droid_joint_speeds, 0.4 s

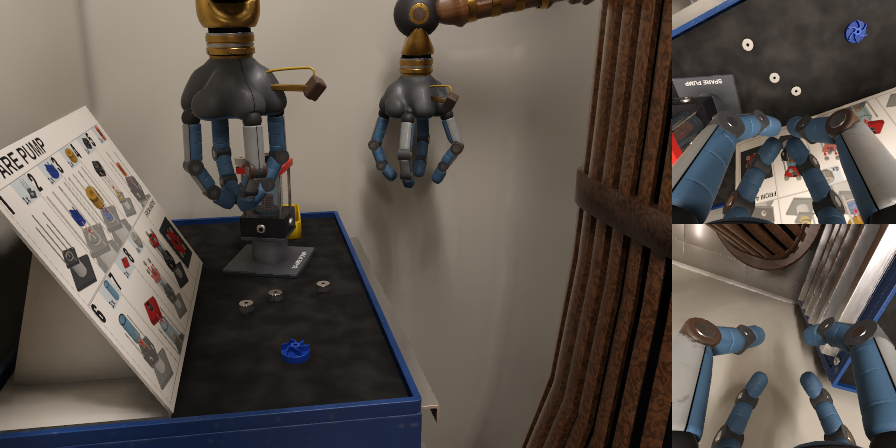R joints -3 -42 13 121 9 -79 18, 203 -331 104, 0 0 -100, 89 -45 0, 66, tips 0 -43 179, 42 0 179, 0 42 179, -42 0 179. L joints 26 51 -110 92 49 -75 11, 518 -26 159, 1 -1 -100, -38 92 -1, 17, tips 0 18 177, 18 0 177, 0 -18 177, -17 0 176. Torso joints 844. Base. Camera 490 804 382, -11 -94 -31, -99 13 -2

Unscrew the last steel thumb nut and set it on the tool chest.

[0.00, 0.00, 0.00, 0.00, 0.00, 0.00, 0.00, 0.66, 0.000, 0.000, 0.000, 0.000, 0.000, 0.000, 0.000, 0.000, 0.000, 0.000, 0.000, 0.000, -0.31, 0.35, 0.02, 0.14, 0.33, -0.01, -1.09, 0.88, 0.000, 0.007, 0.004, 0.010, 0.000, 0.005, 0.000, -0.010, 0.006, -0.011, 0.000, 0.007, 0.000, 0.000, 0.000, 0.000]
